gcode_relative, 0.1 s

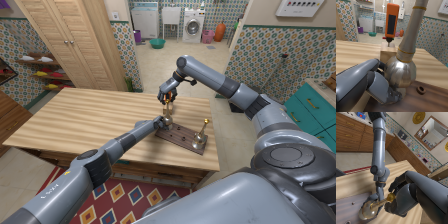R 576 -206 270, 1 0 -100, 9 100 0, 29, tips 17 24 123, 26 69 125, 6 70 125, -13 40 66. L 582 -198 27, -25 -64 -73, -95 29 7, 25, tips 22 -18 124, 26 -74 124, 6 -44 69, -13 -42 61. Base. Camera 117 -27 740, 61 -24 -75, -37 -93 0

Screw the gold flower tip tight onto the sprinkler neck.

T1 G91 G1 X0.3 Y-0.1 Z-0.1 A-0.1 B0.0 C11.0 S29.2
T2 G91 G1 X0.0 Y0.0 Z0.0 A0.0 B0.0 C0.0 S9.8
